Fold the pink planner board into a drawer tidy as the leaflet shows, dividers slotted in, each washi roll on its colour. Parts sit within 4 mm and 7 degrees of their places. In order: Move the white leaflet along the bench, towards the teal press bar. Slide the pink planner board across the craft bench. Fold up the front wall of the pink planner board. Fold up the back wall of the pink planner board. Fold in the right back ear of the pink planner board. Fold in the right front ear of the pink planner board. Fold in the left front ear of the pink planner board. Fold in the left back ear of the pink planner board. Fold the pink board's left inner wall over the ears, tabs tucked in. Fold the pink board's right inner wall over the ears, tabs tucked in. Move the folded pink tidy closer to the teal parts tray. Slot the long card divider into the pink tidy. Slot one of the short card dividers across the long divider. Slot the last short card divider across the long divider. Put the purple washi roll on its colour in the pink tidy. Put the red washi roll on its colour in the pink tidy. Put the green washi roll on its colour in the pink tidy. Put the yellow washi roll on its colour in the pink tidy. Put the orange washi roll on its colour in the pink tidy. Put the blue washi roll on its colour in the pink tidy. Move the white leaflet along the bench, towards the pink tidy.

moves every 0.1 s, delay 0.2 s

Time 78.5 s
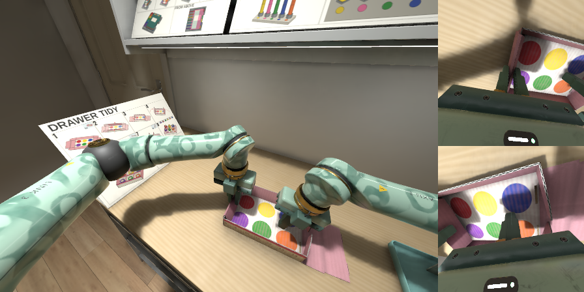C533 R545612312481598511588521458000e615558266 L510605328503600499590497457012e437554318

L500503500
hold
L500503500500500500490
L500503500500500500510
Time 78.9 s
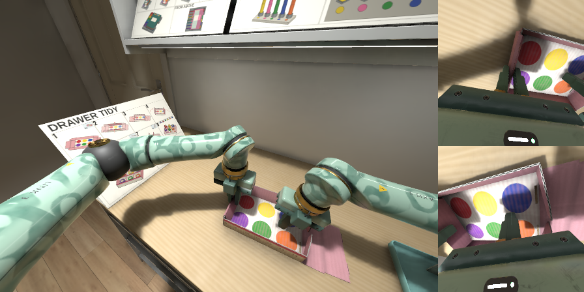C533 R545612311481598510588521458000e615558266 L510606328503600499590497457011e437554318

L502504499500501501508
L502505499500500501500
L501505500501500501503
L501505500501500502500
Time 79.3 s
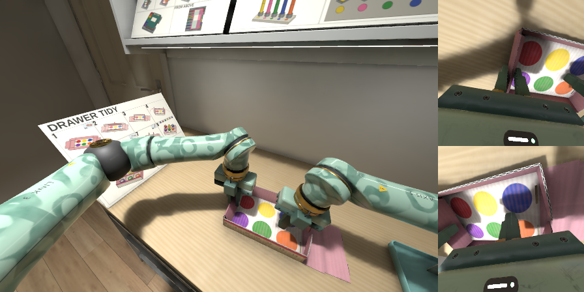C533 R545612311481598510588521458000e615558266 L510607327502600500590498457014e437554318

hold
L500501500
hold
hold
